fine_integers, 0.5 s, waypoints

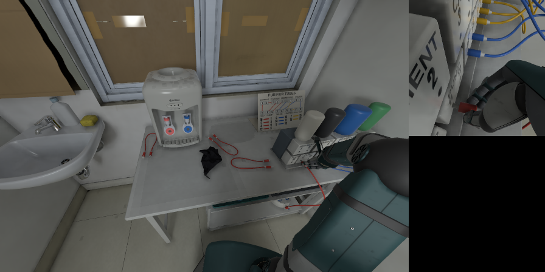R 571 -255 794, 39 39 -84, 18 -92 -34, 9, tips 14 36 125, 21 60 126, 4 59 126. Base. Camera 22 190 1397, 73 15 -66, 20 -98 0
57086,-25505,79353,-26864,-1481,-5974,859,1376,3609,12461,2091,6029,12612,408,5906,12554,0,0,0

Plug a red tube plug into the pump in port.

57189,-25487,79345,-26857,-1497,-5950,0,1571,4593,12186,2067,5379,12402,376,5510,12477,3,0,2
